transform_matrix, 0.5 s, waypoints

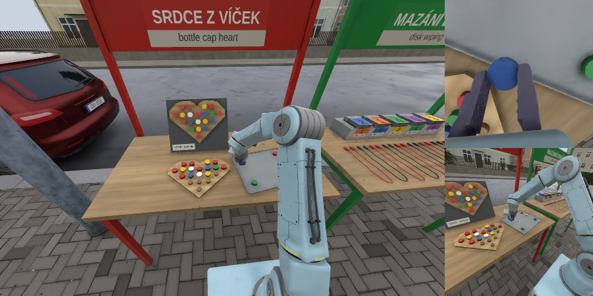R 618 -2 78, 23 -25 -94, -71 -70 1, 30. Base. Camera 26 176 658, 78 -8 -62, -10 -100 0
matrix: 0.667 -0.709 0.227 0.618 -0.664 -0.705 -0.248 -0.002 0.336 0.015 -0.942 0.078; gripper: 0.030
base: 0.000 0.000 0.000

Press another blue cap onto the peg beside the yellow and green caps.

matrix: 0.668 -0.709 0.226 0.599 -0.665 -0.705 -0.247 0.111 0.335 0.015 -0.942 0.073; gripper: 0.001
base: 0.001 0.000 0.000
